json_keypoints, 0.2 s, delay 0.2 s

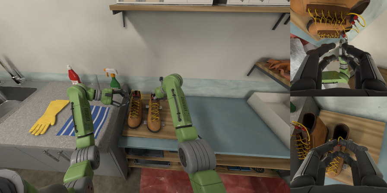R 684 -41 215, 51 21 -83, 29 -96 -6, 0, tips 18 -8 146, 18 9 146, -18 4 147, -18 -6 147. L 596 156 263, 35 -82 -45, 83 4 56, 14, tips 18 15 147, 18 -15 147, -18 -15 147, -18 15 147. Base. Camera 116 15 724, 74 4 -67, 6 -100 1
{"right": {"points": [622.4, -65.6, 315.4, 680.9, -31.1, 215.9, 686.8, -50.5, 214.7], "thumb": [18.4, -7.7, 146.3], "index": [18.4, 8.7, 146.4], "middle": [-18.4, 4.2, 147.3], "ring": [-18.4, -6.5, 147.2]}, "left": {"points": [554.6, 255.0, 317.2, 610.4, 156.9, 272.8, 582.1, 155.4, 253.7], "thumb": [18.2, 14.9, 146.9], "index": [18.4, -15.3, 146.7], "middle": [-18.4, -15.1, 146.7], "ring": [-18.4, 15.1, 146.6]}, "base": [0.0, 0.0, 0.000]}

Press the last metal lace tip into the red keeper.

{"right": {"points": [617.4, -67.1, 306.2, 680.8, -32.2, 209.9, 686.4, -51.4, 208.7], "thumb": [18.4, 1.3, 142.3], "index": [18.4, -6.2, 139.5], "middle": [-18.4, -11.8, 139.3], "ring": [-18.4, 9.5, 139.2]}, "left": {"points": [554.7, 254.9, 317.2, 610.4, 156.8, 272.8, 582.3, 155.3, 253.8], "thumb": [18.2, 15.7, 146.1], "index": [18.4, -15.4, 146.4], "middle": [-18.4, -15.7, 146.6], "ring": [-18.4, 15.7, 146.5]}, "base": [0.0, -0.1, 0.000]}
